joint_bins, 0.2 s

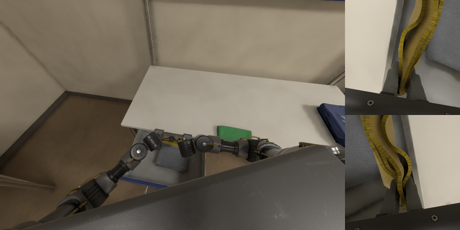R joints 21 29 -67 109 -24 -92 26, 409 -180 864, 47 -22 -86, 78 -36 52, 12. L joints 20 6 -58 89 -6 -68 -48, 478 -33 864, 47 -22 -86, -78 36 -52, 13. Torso joints 917. Base. Head -14 54. Camera 121 -18 1603, 56 -14 -81, -25 -97 0

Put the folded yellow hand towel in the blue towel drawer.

132 129 122 123 128 133 133 21 129 127 126 121 130 133 128 21 128 128 128 128 128 128
